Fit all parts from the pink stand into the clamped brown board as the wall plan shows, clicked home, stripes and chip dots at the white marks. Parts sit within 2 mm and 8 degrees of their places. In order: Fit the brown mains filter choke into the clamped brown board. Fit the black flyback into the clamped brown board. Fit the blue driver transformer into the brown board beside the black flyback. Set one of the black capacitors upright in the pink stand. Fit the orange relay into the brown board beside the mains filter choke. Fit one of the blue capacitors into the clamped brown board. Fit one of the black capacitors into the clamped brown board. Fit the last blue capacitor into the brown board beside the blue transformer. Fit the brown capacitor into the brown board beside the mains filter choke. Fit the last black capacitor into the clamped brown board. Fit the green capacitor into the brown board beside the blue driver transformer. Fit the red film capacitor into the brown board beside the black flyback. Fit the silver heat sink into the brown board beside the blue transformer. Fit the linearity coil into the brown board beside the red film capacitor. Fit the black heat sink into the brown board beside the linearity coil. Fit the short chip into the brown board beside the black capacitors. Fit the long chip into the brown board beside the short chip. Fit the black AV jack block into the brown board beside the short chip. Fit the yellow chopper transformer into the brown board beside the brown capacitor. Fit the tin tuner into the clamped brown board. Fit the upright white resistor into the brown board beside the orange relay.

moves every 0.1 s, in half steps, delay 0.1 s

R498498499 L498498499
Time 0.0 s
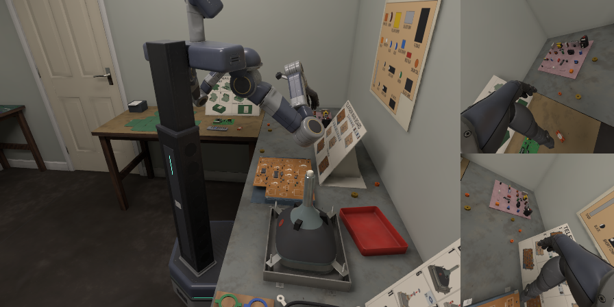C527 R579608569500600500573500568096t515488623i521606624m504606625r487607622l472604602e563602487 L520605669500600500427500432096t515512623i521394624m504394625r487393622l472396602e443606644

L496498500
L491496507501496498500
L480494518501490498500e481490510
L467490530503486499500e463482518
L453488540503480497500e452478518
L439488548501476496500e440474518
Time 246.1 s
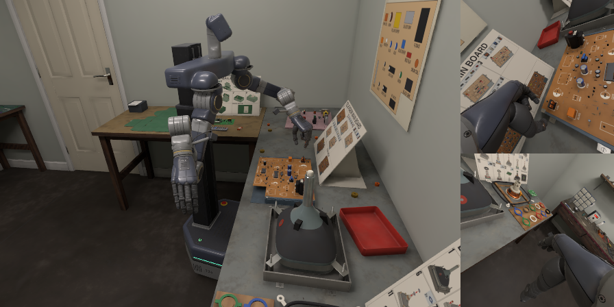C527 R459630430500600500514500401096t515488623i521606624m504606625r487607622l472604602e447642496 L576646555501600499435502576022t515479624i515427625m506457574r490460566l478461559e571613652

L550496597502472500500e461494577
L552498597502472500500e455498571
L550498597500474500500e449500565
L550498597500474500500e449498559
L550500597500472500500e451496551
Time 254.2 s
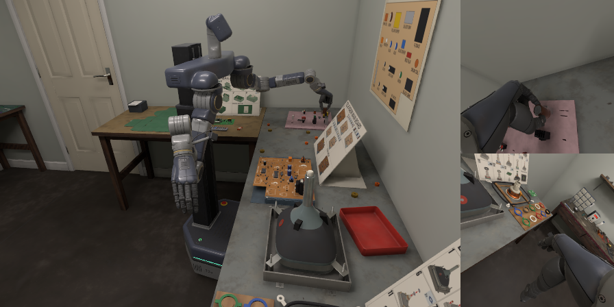C527 R459629430500600500514500401096t515488623i521606624m504606625r487607622l472604602e447642496 L637641664500600501403500475010t515471624i516436625m507455564r490458557l478458551e542604691

L452490403498526500500t501485496i502515495e500508496
L452492401498528500500e504508494
L452492401500528502500e512504492
L454494403500526502500e518502488
L454494403498526500500e520504486
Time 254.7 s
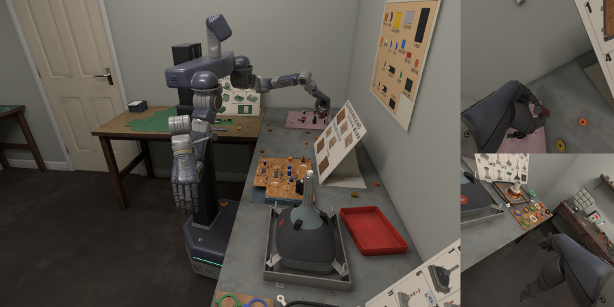C527 R459629430500600500514500401096t515488623i521606624m504606625r487607622l472604602e447642496 L624638637500600501400500500010t515471624i515437625m507455563r490457556l478458551e542606691

L452496403498526500500t502487496i502512496e526504480
L452498403500526502500t501488497i501511497e532502479
L452498403500526502500t501493499i501506499e536500475
L454498403498526500500m500500501e539500471
L454500403498526500500e541502465
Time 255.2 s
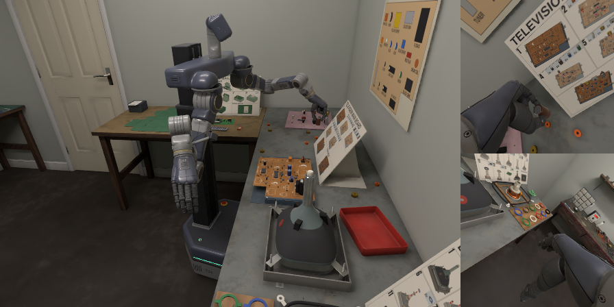C527 R459629430500600500514500401096t515488623i521606624m504606625r487607622l472604602e447642496 L611638610500600500403500525011t515471624i515436625m507455563r490457556l478458551e550607685

L452502405500528500500r500500501e545502457
L452502405500528500500l501501501e547500453
L452502403498526500500m500500501e547500447
L454504403498526500500e545500441
L454506405500526500500e545498435
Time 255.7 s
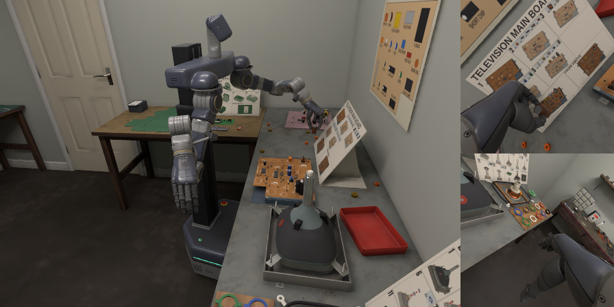C527 R459629430500600500514500401096t515488623i521606624m504606625r487607622l472604602e447642496 L598639582500600500413500549011t515471625i515436626m507456564r490457557l479459552e562607673

L454508405500526500500e541500431
L452510405498526500500e535502427
L452512405498526500500e531504425
L454514407498526500500e525506422
L456518407498524500500e521504422
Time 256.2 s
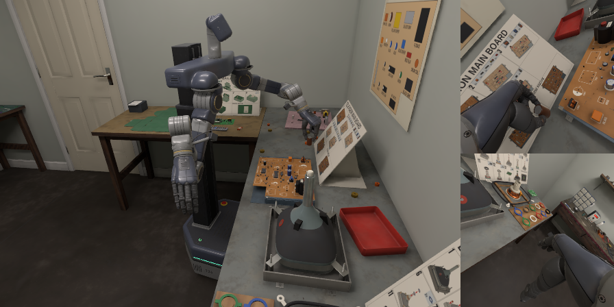C527 R459630430500600500514500401096t515488623i521606624m504606625r487607622l472604602e447642496 L586642555500600500428500569011t515471625i515436626m507456564r490457557l479459552e574607653

L458522413498524500500t501492498i501509498e513504422
L463526427498520500500t501490497i501511497m500500499r500500499l500499499e507506438
L471528445498516500500t501489497i501512496
L481528468498510500500t501487496i502514495
L490528484498506500500t502485496i503515495
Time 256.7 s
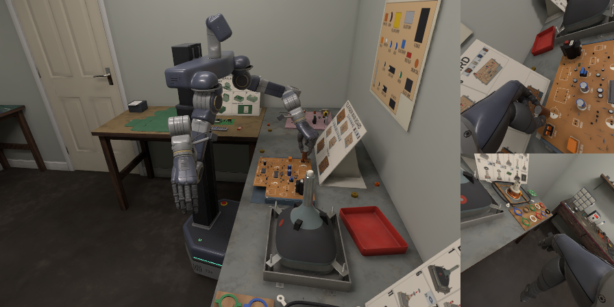C527 R459630430500600500514500401096t515488623i521606624m504606625r487607622l472604602e447642496 L576649535499600500442500582010t515471624i515437625m507456563r490457557l478458551e577608634

L496524494t502487496i502512496
L498520500t501492498i501507498m500499499r500499499
L498514502t500493498i500506498
L500508502m500500501r499500500
L500504502r500501501l500501501
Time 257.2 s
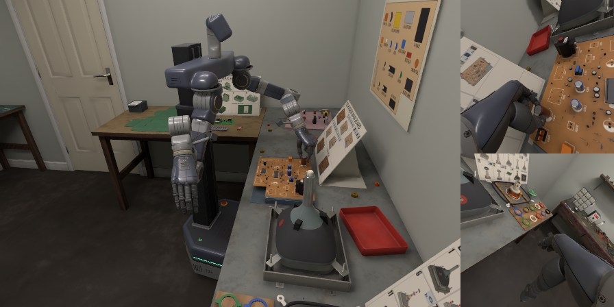C527 R459630430500600500514500401096t515488623i521606624m504606625r487607622l472604602e447642496 L575655533499600499444500583011t515471624i515436625m507455562r490456556l478458551e576612633

hold
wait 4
L500500504
hold
L500498504
hold
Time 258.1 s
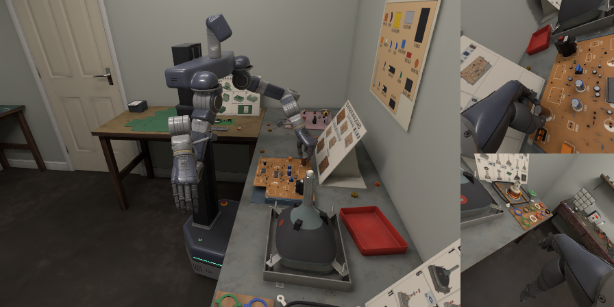C527 R459630430500600500514500401096t515488623i521606624m504606625r487607622l472604602e447642496 L575655533499600499444500583011t515471624i515436625m507455564r490458557l478459552e575612633

hold
L498500504
L498502504500502500500
L498504504
hold
L500502502
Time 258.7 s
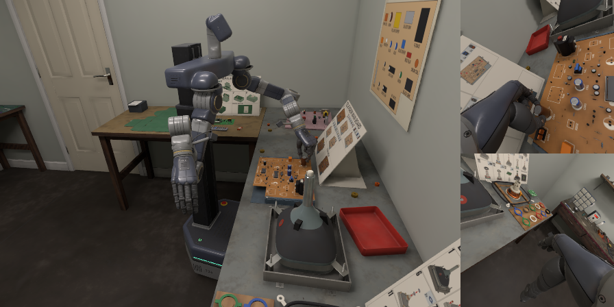C527 R459630430500600500514500401096t515488623i521606624m504606625r487607622l472604602e447642496 L575656534499600499444500583011t515471624i515436625m507455564r490458557l478459552e575612634

L500504502
hold
L500504502
hold
L498502502t500492498i501509498
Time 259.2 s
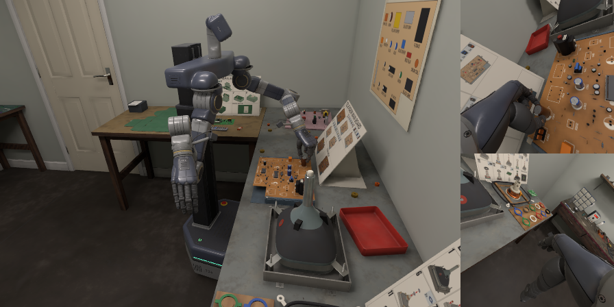C527 R459630430500600500514500401096t515488623i521606624m504606625r487607622l472604602e447642496 L575657534499600499444500583011t515471624i515436625m507455564r490458557l478459552e575613634

Lt501490498i502510498l501499499
Lt501489497i502512497m500500499r500499499
Lt501487497i502513496
Lt501486496i502515495
Lt502482495i503518494
